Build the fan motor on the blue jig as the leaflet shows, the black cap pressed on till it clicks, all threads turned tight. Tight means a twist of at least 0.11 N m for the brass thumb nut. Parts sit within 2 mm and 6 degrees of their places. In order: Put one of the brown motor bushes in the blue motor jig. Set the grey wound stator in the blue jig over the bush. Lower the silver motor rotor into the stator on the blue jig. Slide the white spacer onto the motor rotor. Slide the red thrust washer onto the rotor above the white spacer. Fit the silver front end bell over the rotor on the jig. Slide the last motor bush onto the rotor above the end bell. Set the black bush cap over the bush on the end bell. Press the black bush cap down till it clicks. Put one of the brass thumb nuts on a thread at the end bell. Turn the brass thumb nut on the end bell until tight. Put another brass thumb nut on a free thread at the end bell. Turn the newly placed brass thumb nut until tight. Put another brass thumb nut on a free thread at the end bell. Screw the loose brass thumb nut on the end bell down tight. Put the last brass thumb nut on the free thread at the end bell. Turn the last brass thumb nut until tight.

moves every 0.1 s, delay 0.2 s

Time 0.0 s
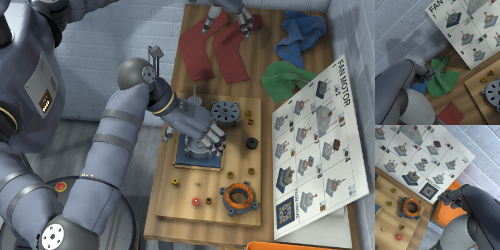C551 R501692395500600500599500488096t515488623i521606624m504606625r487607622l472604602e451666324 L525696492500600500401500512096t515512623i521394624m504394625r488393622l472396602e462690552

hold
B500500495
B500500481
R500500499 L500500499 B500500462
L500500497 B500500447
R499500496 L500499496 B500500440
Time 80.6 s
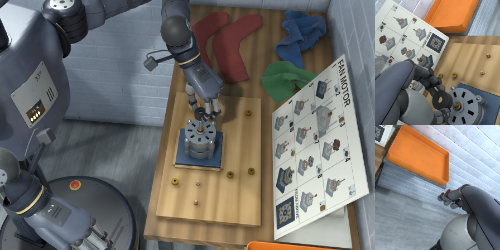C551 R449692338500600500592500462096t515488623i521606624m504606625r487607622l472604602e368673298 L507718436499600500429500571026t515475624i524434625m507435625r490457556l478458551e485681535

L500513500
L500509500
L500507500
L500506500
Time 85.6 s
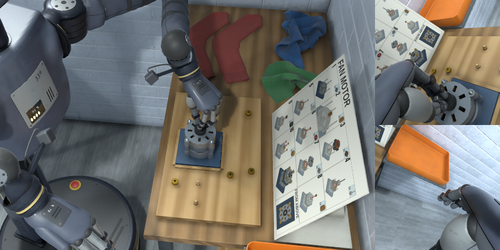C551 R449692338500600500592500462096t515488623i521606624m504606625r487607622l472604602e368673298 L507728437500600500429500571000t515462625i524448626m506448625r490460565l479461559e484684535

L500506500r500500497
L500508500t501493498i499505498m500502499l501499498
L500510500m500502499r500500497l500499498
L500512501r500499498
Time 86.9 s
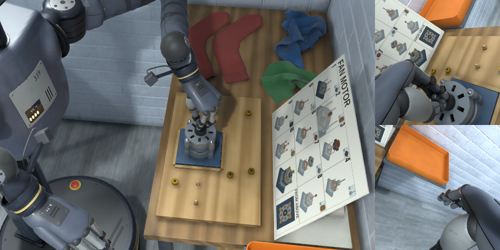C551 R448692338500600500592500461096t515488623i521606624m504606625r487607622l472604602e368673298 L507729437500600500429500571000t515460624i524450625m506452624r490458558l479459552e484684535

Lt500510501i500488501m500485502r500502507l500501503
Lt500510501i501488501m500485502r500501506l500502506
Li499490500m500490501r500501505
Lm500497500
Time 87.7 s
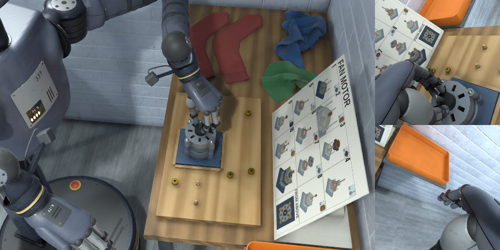C551 R449692338500600500592500462096t515488623i521606624m504606625r487607622l472604602e368673298 L507729437500600500429500571021t515471625i523434625m506435626r490460566l479461559e484684535

L496495493i500497500
L491492485t500504500
L483497473e518499475
L478503463e524501462
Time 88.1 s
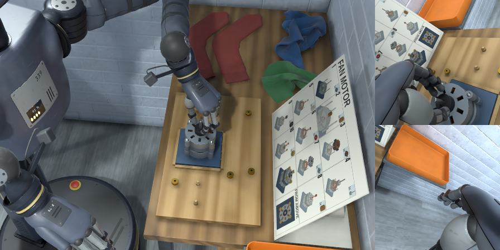C551 R449692338500600500592500462096t515488623i521606624m504606625r487607622l472604602e368673298 L506727435500600500429500571027t515474625i523432626m506432626r490460566l479461559e485684534

Re501500500 L476508459e525504455
L476512459
L478517465
L482524473
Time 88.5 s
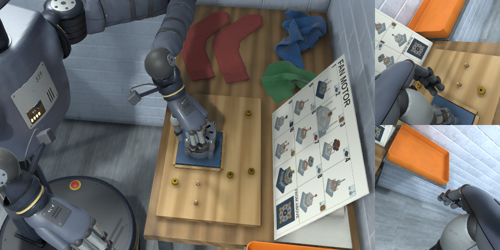C551 R449692337500600500592500461096t515488623i521606624m504606625r487607622l472604602e368673298 L495730417500600500429500571029t515475625i523431625m506431626r490460566l479461559e497686514

L489528483
L495531492
L498528498
L500521500
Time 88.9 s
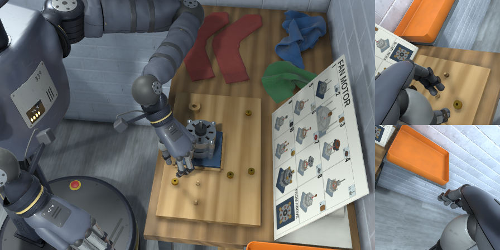C551 R449692337500600500592500462096t515488623i521606624m504606625r487607622l472604602e368673298 L490740409500600501429500571029t515475625i523431625m506431626r490460566l479461559e499692504

L500511501
hold
hold
hold
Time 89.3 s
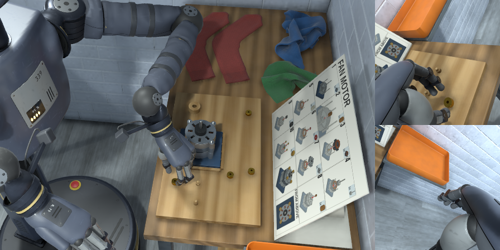C551 R449692338500600500592500462096t515488623i521606624m504606625r487607622l472604602e368673298 L490747409500600500429500571029t515475625i523431625m506431626r490460566l479461559e498697503

L500506500e500500499
L500512500e500502500
L500513500
L500511501t500498500i500502500m500501500
L499508500
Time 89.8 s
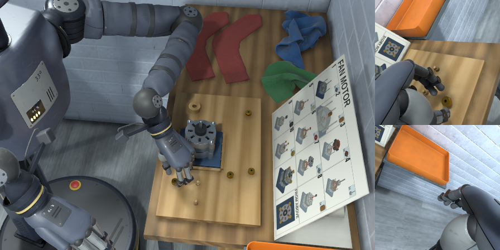C551 R449692338500600500592500461096t515488623i521606624m504606625r487607622l472604602e368673298 L490751409500600500430500571029t515475625i523431625m506431626r490460566l479461559e498698503

L500505500i500501500
hold
hold
Lt500495500i500505500m500505500
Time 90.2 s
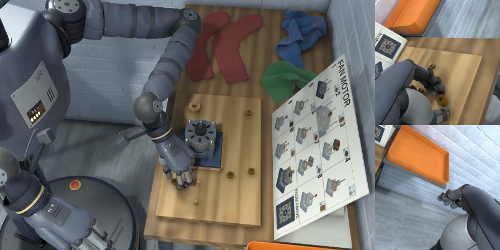C551 R449692338500600500592500462096t515488623i521606624m504606625r487607622l472604602e368673298 L490754409500600500429500571026t515474625i523433625m506432626r490460566l479461559e497700504

Lt500494500
Lt500494500i500506500m500506500
Lt500494500i500506500m500506500
Lt500495500i500506500m500506500
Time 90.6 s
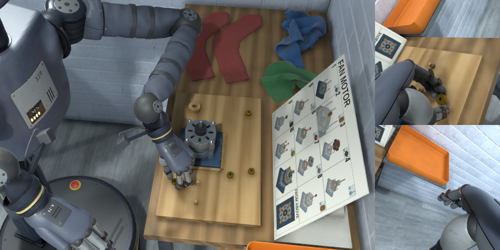C551 R449692338500600500592500462096t515488623i521606624m504606625r487607622l472604602e368673298 L490754409500600500429500571016t515468625i523437626m506437626r490460566l479461559e497700504

Lt500499500i500502500m500506500
Lt500495498i500502499m500502499
Lt501490497i499504499m500502498r500500498l500500499
Lt501486495i499505498m500503497r500500497l501500497
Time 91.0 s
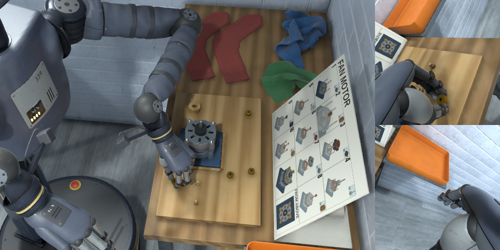C551 R449692338500600500592500462096t515488623i521606624m504606625r487607622l472604602e368673298 L490754409500600500429500571012t515468626i524440626m506442626r490460566l479461559e497700504

Lt501490497i499505498
Li499506498r500500497l501499497
Lm500505498r500500497l501499497
hold
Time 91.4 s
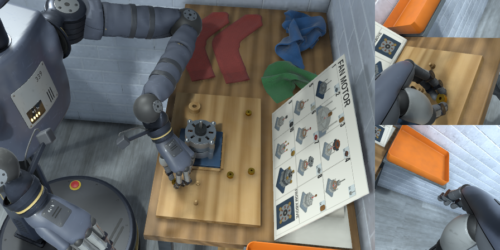C551 R449692338500600500592500462096t515488623i521606624m504606625r487607622l472604602e368673298 L490754409500600500429500571010t515465624i524440626m506441625r490460563l479461556e497700504

Lr500500497l500500498
hold
L500498500r500499497l500500498
L500490500
L500480500
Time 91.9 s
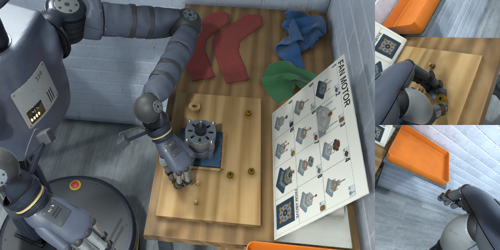C551 R449692338500600500592500462096t515488623i521606624m504606625r487607622l472604602e368673298 L490754409500600500429500571010t515465624i524440626m506441625r490460559l479460554e497700504

L500468500r500499499l500499499
L500460501
L502460503e504474503
L505464507r499499499l500499499e501477506
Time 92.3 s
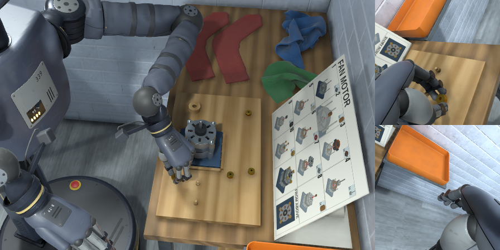C551 R449692338500600500592500462096t515488623i521606624m504606625r487607622l472604602e368673298 L490743409500600500429500571010t515465624i524440626m506441625r490459557l479460552e499693504

L511468515e497481518
L516473523
L522476530500501500500
L526479535
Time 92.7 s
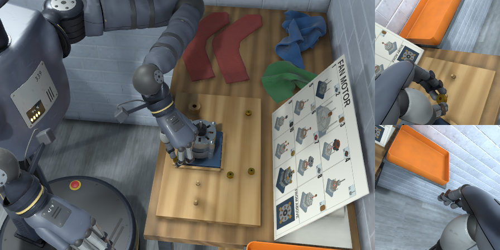C551 R449692337500600500592500462096t515488623i521606624m504606625r487607622l472604602e368673298 L493728413500600500429500571010t515465624i524440626m506441625r490458556l478458551e498685511

L528481538
L528482538
L527484536
L525488532
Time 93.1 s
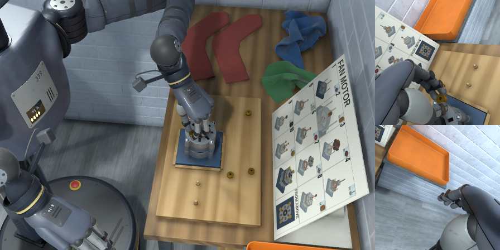C551 R449692338500600500592500462096t515488623i521606624m504606625r487607622l472604602e368673298 L503720427500600500430500571010t515465624i524440626m506441625r490458556l478458551e492682525

L520498527
L515508520e487498517
L509519512e491501510
L504525505
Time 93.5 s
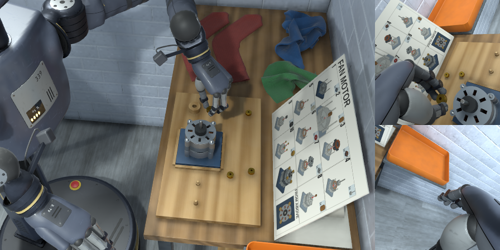C551 R449692338500600500592500462096t515488623i521606624m504606625r487607622l472604602e368673298 L514716442500600500430500571010t515465624i524440626m506441625r490458556l478458551e482680539

L501525502
L500519500
L500511500
hold
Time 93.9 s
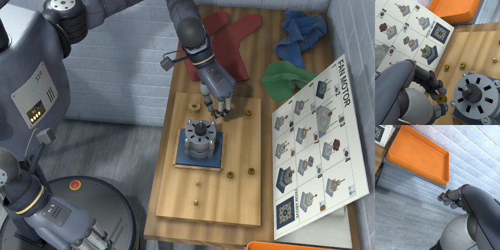C551 R449692338500600500592500462096t515488623i521606624m504606625r487607622l472604602e368673298 L516726444500600500430500571010t515465624i524440626m506441625r490458556l478458551e480683540

Li499507498m500504499r500499499
hold
L499500500
L499505500t502490497
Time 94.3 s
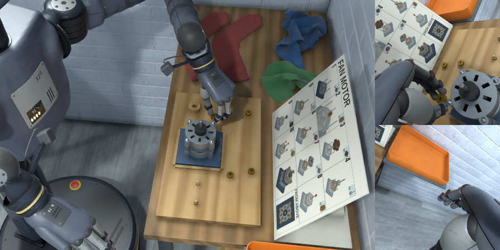C551 R449692338500600500592500462096t515488623i521606624m504606625r487607622l472604602e368673298 L516728444500600500430500571010t515465624i524440626m506441625r490457556l478458551e480683540

L499510500
L499510500
L500508500500503500500i498507497
L500504500500517500500
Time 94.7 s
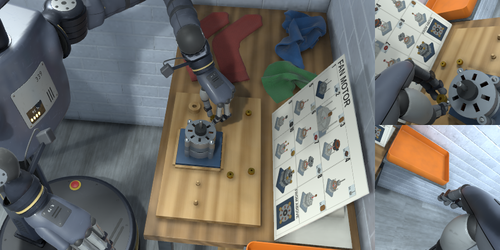C551 R449692338500600500592500462096t515488623i521606624m504606625r487607622l472604602e368673298 L516730444500600500430500571010t516466624i525440626m506441626r490457556l478458551e480684540

L500501500500529500500t501489497i498507497m500505498
L500500500499521500500t501490497i499506498m500504498
L500500500499508500500
Lt501489497
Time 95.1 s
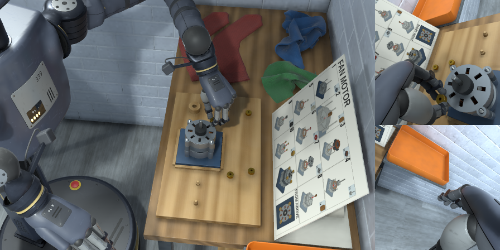C551 R449692338500600500592500462096t515488623i521606624m504606625r487607622l472604602e368673298 L516732444500600501448500586010t516466624i524441625m506441626r490457556l478458551e479684541

Li498507498
Lt500491498i499505499m500503499
Lt500497499i500502499m500501499
Lt500501500i500499500m500499500
Lt500502500i500498500m500498500
Lt500503500i500497500m500497500
Lt500504500i500496500m500496500
Lt500506500i500494500m500493500r500502504l500501504
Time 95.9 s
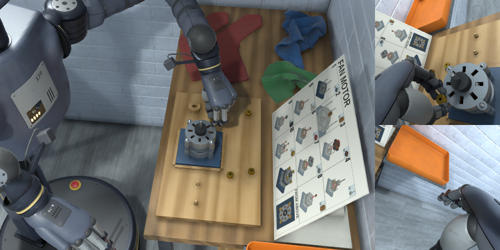C551 R449692338500600500592500462096t515488623i521606624m504606625r487607622l472604602e368673298 L516732444500600500454500589013t516468625i524439625m506440625r490457556l478458551e479684541

Lm500495500r500501504l500501503
Lt499503500r500502507l501502506
Ll500500503
Lr500500504l500499503
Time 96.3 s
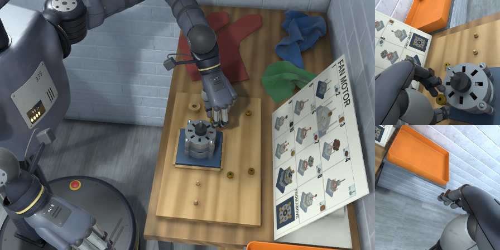C551 R449692338500600500592500462096t515488623i521606624m504606625r487607622l472604602e368673298 L516732444500600500454500589025t516473625i524434625m507433625r490459559l478459553e479684541

L502500496i499500500r500500502l500500502
L505501491501500500500r500500502
L508501492r500500502
L510500496t500499499r500500502l501500501
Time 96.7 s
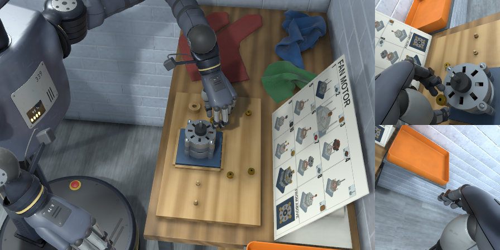C551 R449692338500600500592500462096t515488623i521606624m504606625r487607622l472604602e368673298 L517732443500600500454500589027t515474625i524433625m507433625r490459564l478460558e481685540

L511499496t500495499l501500501
L509500494t499493499
L506500491t499490499l500501501
L502500490t501490498
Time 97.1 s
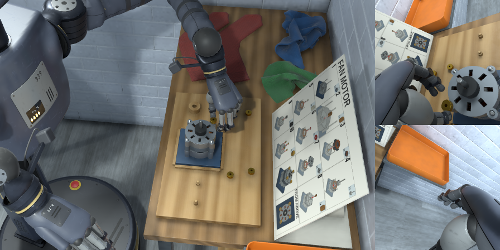C551 R448692338500600500592500462096t515488623i521606624m504606625r487607622l472604602e368673298 L520732441500600501454499589033t515480625i523433625m507433625r490459566l479460559e483685537

L497499490t503490498
L493499491t505493499
L490500494
L490501498t504500500
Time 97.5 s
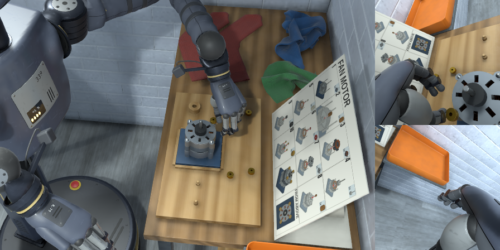C551 R449692338500600500592500462096t515488623i521606624m504606625r487607622l472604602e368673298 L521732438500600501454499589024t511471623i523433625m507433625r490459566l478461560e485685535

L491500502t502502501
L492500505t502504501
L495500508t500505501
L499500510t499506501
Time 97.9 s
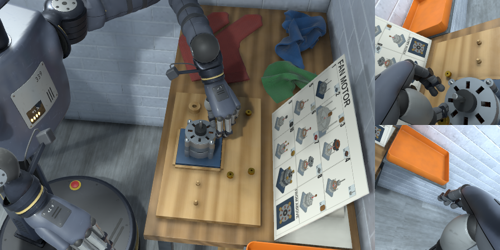C551 R449692338500600500592500461096t515488623i521606624m504606625r487607622l472604602e368673298 L517732436500600501455500589020t517467623i523433625m507433625r490459566l478461560e484685535

L503500510t497507501
L507501509t495508501
L510501507t493508501
L512501504t492506501
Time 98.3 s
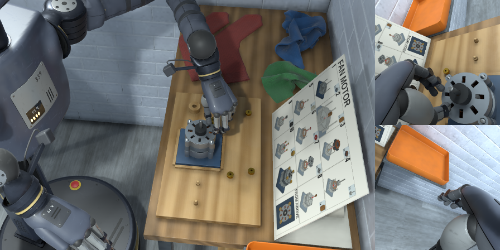C551 R448692337500600500592500461096t515488623i521606624m504606625r487607622l472604602e368673298 L516732440500600501454500589023t521471624i523433625m507433625r490459566l478461560e482685538

L512500500t491501500
L510500495t493497500e505496495
L505500491t497495499e506498493
L501499490t499495499e506499493
